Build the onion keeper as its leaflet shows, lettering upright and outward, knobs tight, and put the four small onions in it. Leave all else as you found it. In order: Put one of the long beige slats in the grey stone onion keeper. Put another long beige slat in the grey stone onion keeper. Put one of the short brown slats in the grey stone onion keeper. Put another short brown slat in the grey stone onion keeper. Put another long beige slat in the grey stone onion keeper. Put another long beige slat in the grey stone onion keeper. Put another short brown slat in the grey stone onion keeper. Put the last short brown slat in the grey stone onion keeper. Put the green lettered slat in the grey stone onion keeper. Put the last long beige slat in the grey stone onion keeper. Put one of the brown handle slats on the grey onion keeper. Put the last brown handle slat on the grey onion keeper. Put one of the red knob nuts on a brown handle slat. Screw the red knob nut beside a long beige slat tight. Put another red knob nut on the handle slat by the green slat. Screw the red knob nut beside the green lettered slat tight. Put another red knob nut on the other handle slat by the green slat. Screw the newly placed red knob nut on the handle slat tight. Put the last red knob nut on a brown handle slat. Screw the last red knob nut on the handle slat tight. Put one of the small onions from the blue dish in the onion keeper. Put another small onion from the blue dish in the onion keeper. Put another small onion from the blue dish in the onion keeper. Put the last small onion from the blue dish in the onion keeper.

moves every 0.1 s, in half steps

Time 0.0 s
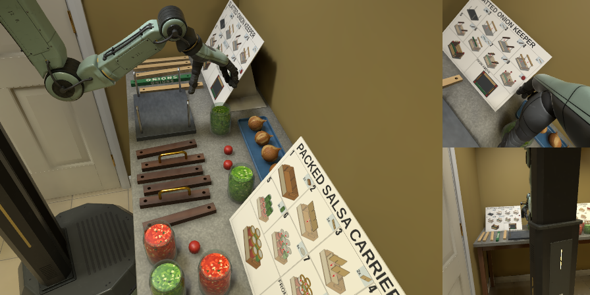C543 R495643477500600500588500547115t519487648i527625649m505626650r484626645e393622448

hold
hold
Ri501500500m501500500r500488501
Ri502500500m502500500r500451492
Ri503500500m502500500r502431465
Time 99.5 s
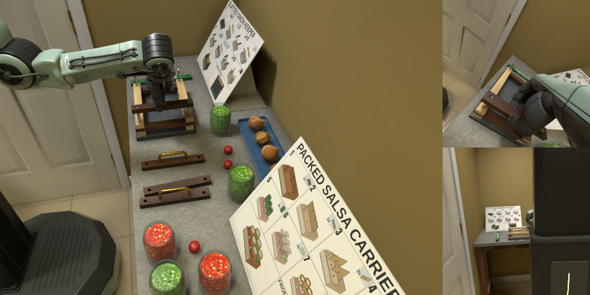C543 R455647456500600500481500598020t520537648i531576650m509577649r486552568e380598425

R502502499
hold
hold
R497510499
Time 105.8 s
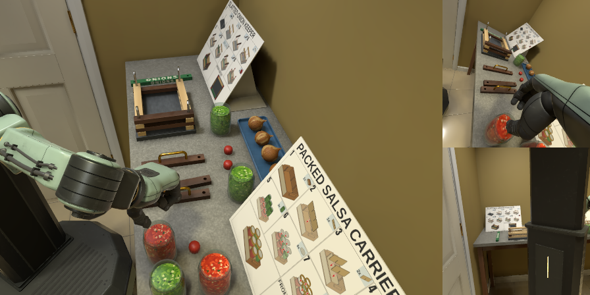C543 R470641349501600500543500590036t519529648i531583650m508583650r487549579e393598369

B558501515
B558501515
R500500500 B556501515
B551501514
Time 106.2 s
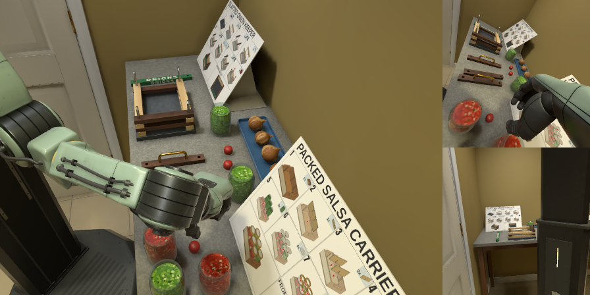C543 R496641343500600500539500592036t519529648i531583650m508583650r487549579e418598360

B545501512
B539500509
B531500507
B521500506
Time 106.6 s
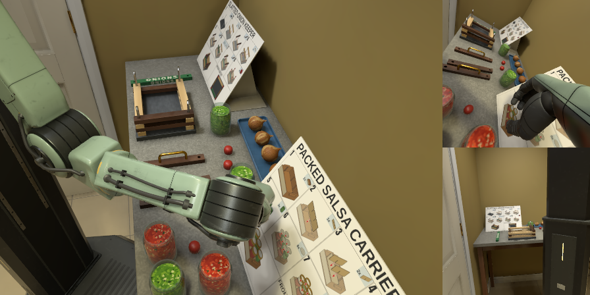C543 R512641341500600500536500593036t519529648i531583650m508583650r487549579e435598354

B511500504
hold
hold
hold
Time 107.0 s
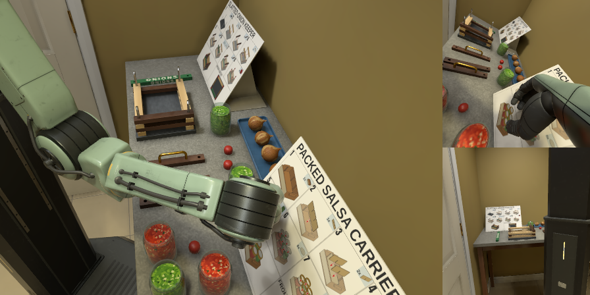C543 R516641340500600500535500594036t519529648i531583650m508583650r487549579e437598353

hold
hold
hold
hold
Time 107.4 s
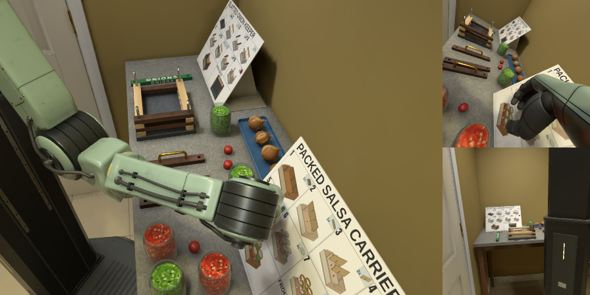C543 R516641340500600500535500594036t519529648i531583650m508583650r487549579e437598353

hold
R489504512500504500500
R478510529500510500500
R463516549500514500500
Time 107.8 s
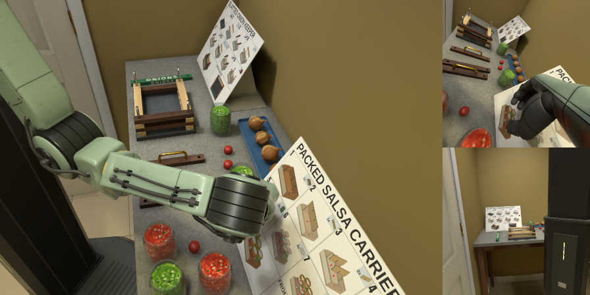C543 R514642343500600500539500592036t519529648i531583650m508583650r487549579e434600356

R448520566500516500500
R442524575500514500500
R440526576500508500500
R442526575500500500500
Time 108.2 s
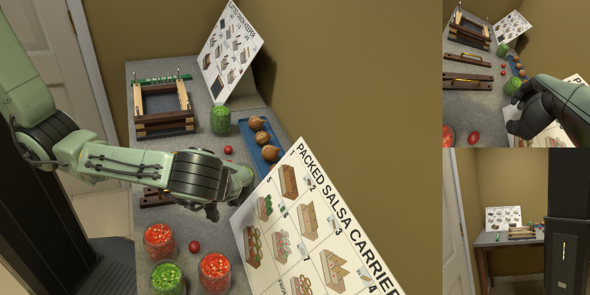C543 R501647359501600499547500588036t519529648i531583650m508583650r487549579e417608368

R442526575500492500500
R442526575503482501500
R440526576503474501500
R440526576501466502500
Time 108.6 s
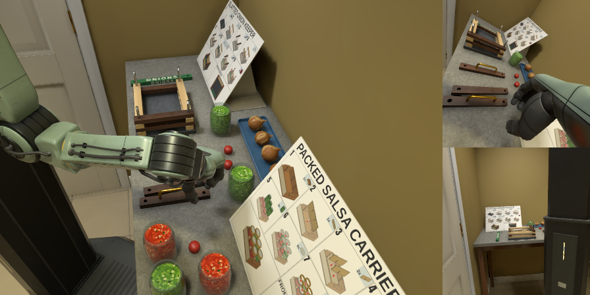C543 R488653376501600499536500593036t519529648i531583650m508583650r487549579e403610376

R442526575501460502500
R444524571503452501500
R446524567503448501500
R453524560501450502500
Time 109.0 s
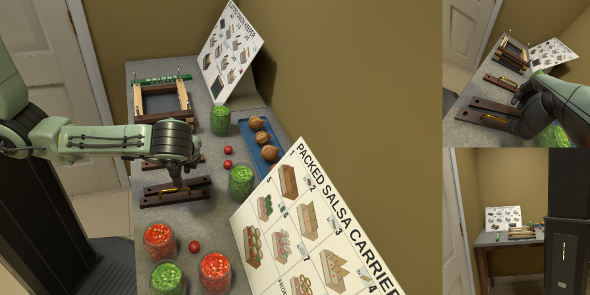C543 R475659392501600499502501600036t519529648i531583650m508583650r487549579e396611379

R462524551501454502500
R474522534503468501500
R488518515503484501500
R496510505
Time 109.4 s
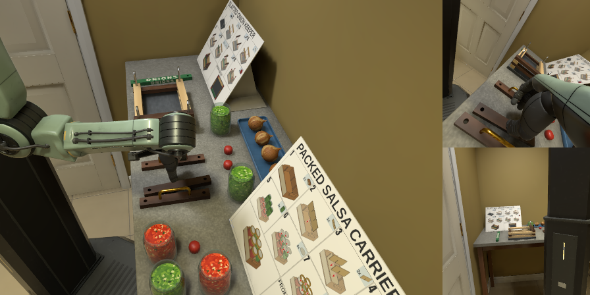C543 R469663400501600500477500597036t519529648i531583650m508583650r487549579e396611379

hold
R500498500500500500500
hold
R502502499
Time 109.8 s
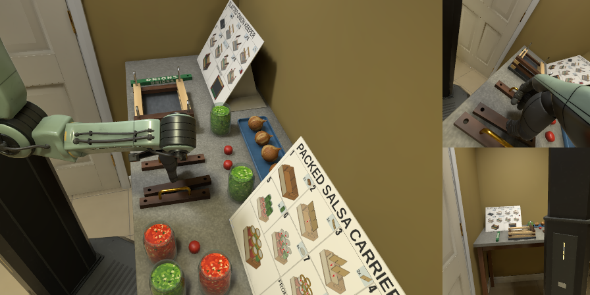C543 R469663400500600500476500597036t519529648i531583650m508583650r487549579e396611379

R503512493500498500500
R505524489500496500500
R505536489500496500500
R503540493500496500500
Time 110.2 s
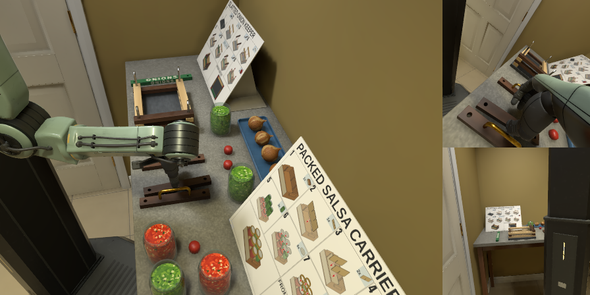C543 R470669398500600500474500597036t519529648i531583650m508583650r487549579e397611379

R500532500
R499520506
R499512506
R498508504t500500501
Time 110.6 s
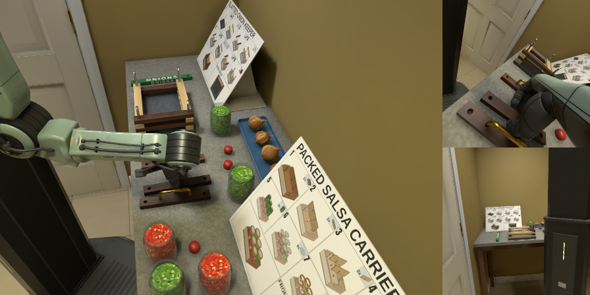C543 R470674399500600500473500596036t519529648i531583650m508583650r487549579e398611379

R498504501
R500502500
Rt500503500i500498500m500498500
Rt500506500i500495500m500494500
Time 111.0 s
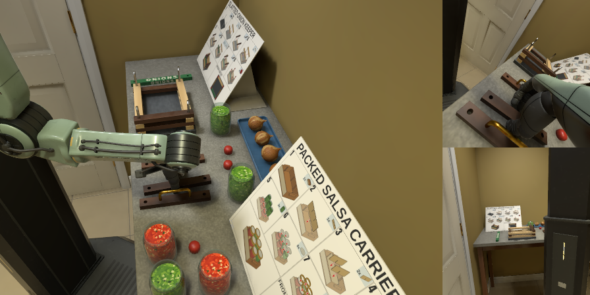C543 R470675399500600500473500596035t519529649i531583650m508582650r487549579e398611379

Rt500507500i500495500
Rt500507500i500495500m500494500
Rt500502499m500499499
Rt501515495i499493498m500493497r500500499
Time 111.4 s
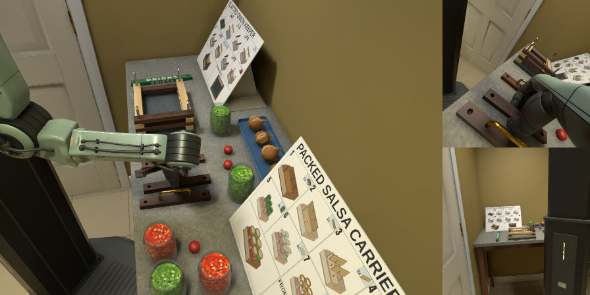C543 R470674399500600500473500596024t519534649i531578650m508577650r487549579e398611379

Rt503529490i498487496m500487494r500500496
Rt504535486i497483494m499483493
Rt504536485i497482494m499482492r500500496
Rt504535486r500500497
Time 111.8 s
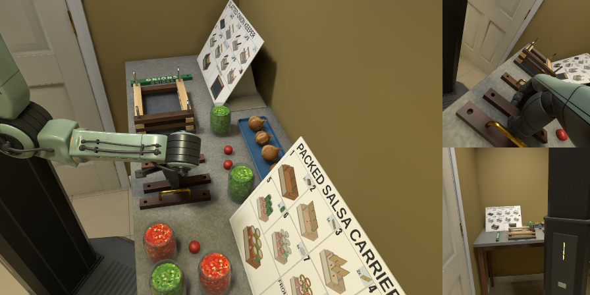C543 R470675399500600500473500596020t520538648i531577650m508576649r487549575e398611379

Rt504534487r500500497
R500496500t503531488i498484494m499484493r500501497
R498484501t503528490i498486495m499485494r500501497
R496470505t503525491i498487496m499487495r500501497
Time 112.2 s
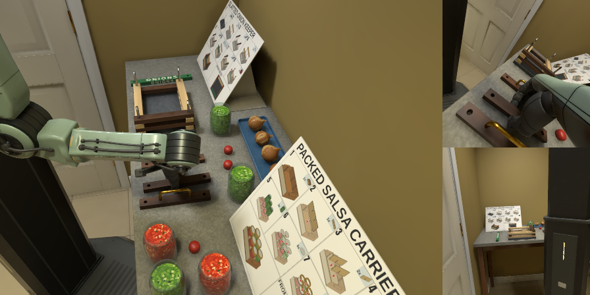C543 R470673399500600500473500596020t520537648i531576650m509576649r487550571e397611379

R487452520t502524492i498488496r500501497
R478436539t502523492m499488495r500501498
R468434560i498489497r500502498
R459440573t502522493
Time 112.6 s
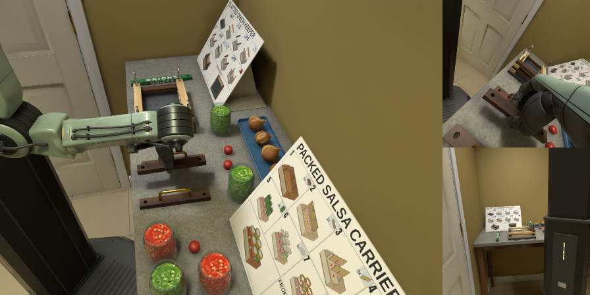C543 R466662405501600500473500596020t520537648i531577650m508576650r486551568e393611379

R459444580501502502500t502524492i498488496m499487495
R461448583t503525492i498487496
R464450586
R466454590503502501500
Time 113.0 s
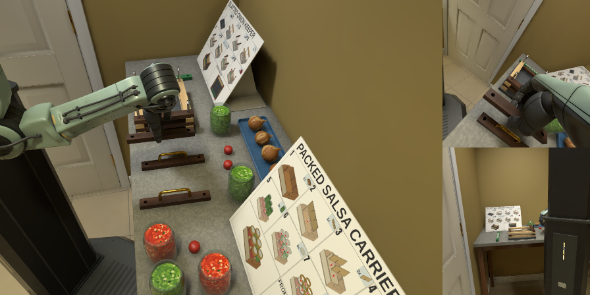C543 R457648426500600499474501597020t520537648i530577650m508576650r486552567e388610377

R468458593
R469462595
R471468598t502524492i499488496
R476472602
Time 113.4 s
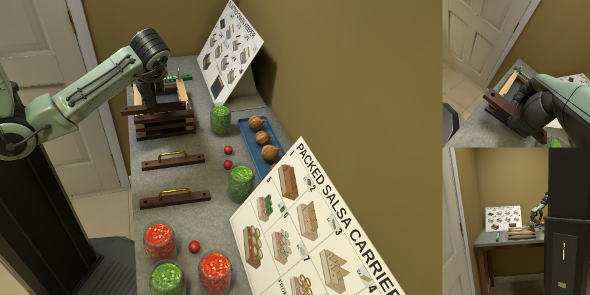C543 R450640447501600499475502597020t520537648i530577650m508576650r486552567e393611378

R479476603503502501500
R480478604
R483482605
R484486606
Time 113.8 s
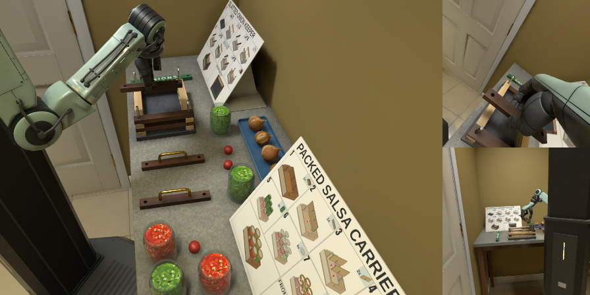C543 R445635469501600498476502597020t520537648i531576650m508576650r486552567e401610385

R487490607
R490492608503502501500
R490496608
R491500606
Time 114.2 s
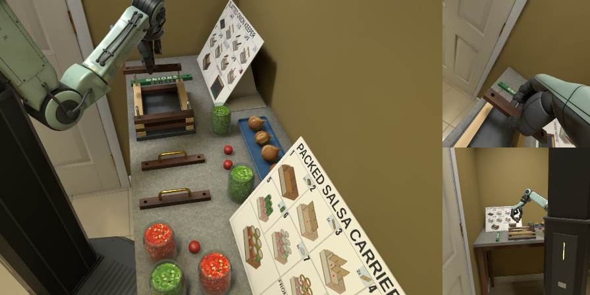C543 R443634493500600498476502597020t520537648i531576650m508576650r486552567e409608400

R495506597
R495510580
R497512550
R500510522
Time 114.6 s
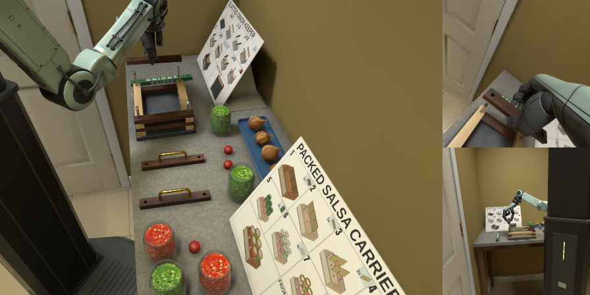C543 R441636510500600499476501597020t520537648i531576650m508576650r486552567e413604411

R502506506
R500502500502502499500
R500500500502502499500
hold
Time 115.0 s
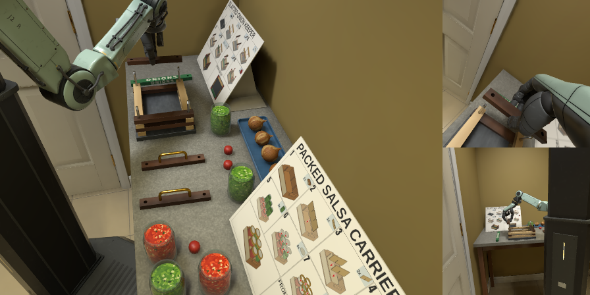C543 R442637511501600500477500597020t520537648i531576650m508576650r486552567e413604411

R502502499
R503512493502494499500
R504520488502490499500
R503522491502494499500
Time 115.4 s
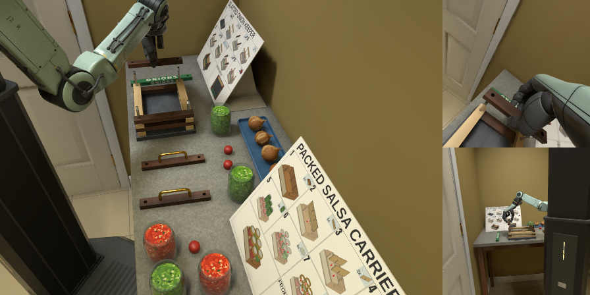C543 R442639510501600501473500596020t520537648i531576650m508576650r486552567e413604410

R501520497
R500518500
R500514500
R499510498
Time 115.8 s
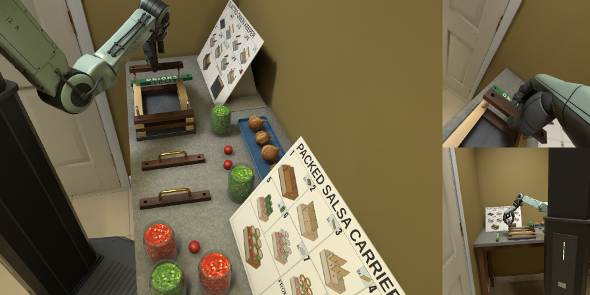C543 R442643509501600501473499596020t520537648i531576650m508576650r486552567e412605408

R499508498
R500504500
hold
hold
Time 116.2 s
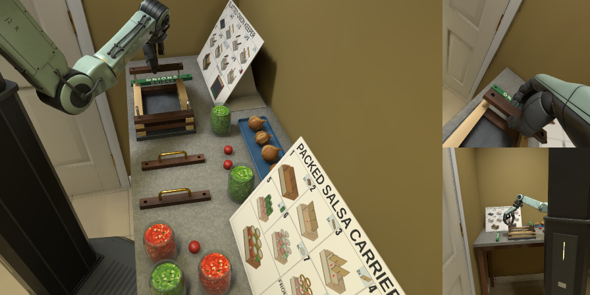C543 R442644509501600501473499596020t520537648i531576650m508576650r486552567e412605408

R500506500500494500500
R500512500500492500500
R502510499500504500500
R500506500500514500500t501523492m499489495
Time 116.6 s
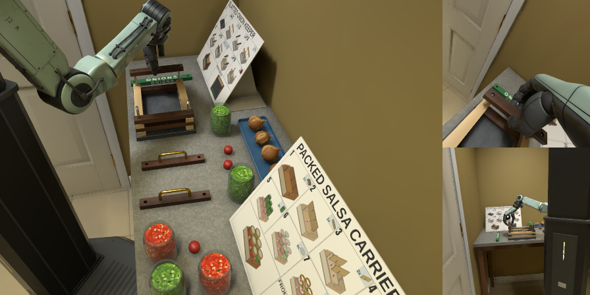C543 R442646509501600501472499596020t520537649i531577650m508575650r486552567e412605408

R499506498500508500500
R500506500500496500500
R500504500500494500500t502525492m500487495
Rt502526491i498487496
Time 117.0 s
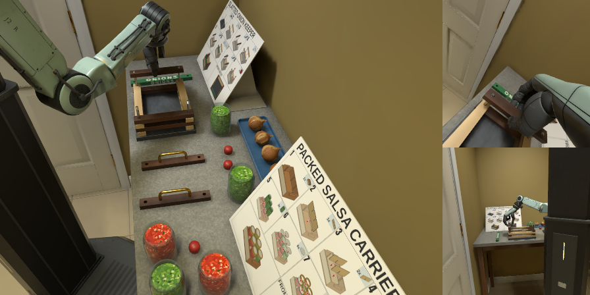C543 R442647509501600501473500596020t519537648i531576649m508576649r486552567e412605408

hold
hold
R500510500
R500524500
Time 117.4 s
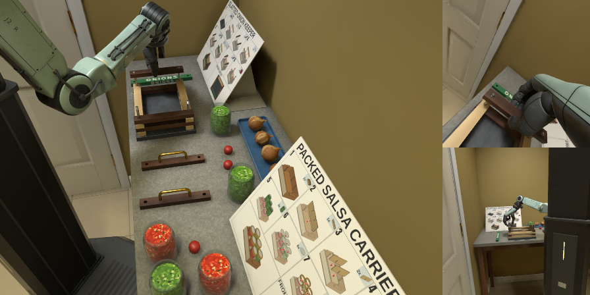C543 R442648509501600501473500596020t519537648i530576650m508576650r486552567e412605408

R500536500
R500542500
R499534498
R499520498t501519494i499491497m499490496
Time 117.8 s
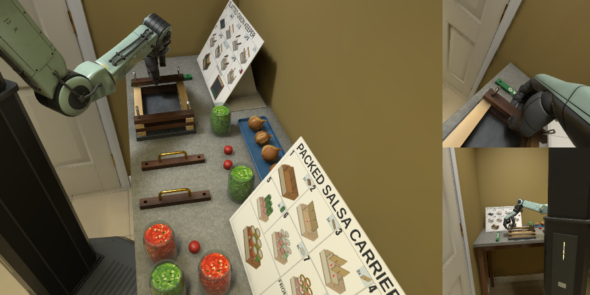C543 R442657509501600501473500596020t519537648i530576650m508576650r486552567e411605407

R500510500t500507498i500497499m500497499
Rt500499500i500501500m501500500
Rm500501500
Ri500501500m500501500
Rt500500499i500501500m500501500
Rt500498500i500503500m500503500
